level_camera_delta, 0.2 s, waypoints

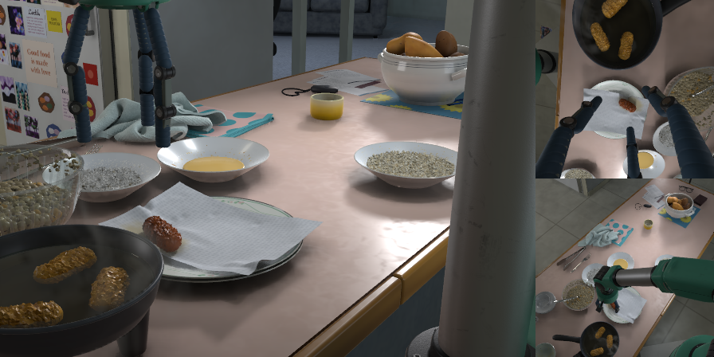R -150 218 744, 0 100 -1, -94 0 -33, 88. Camera 402, 0 35 94, 100 -1 0

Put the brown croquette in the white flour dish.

R511533537501488499493
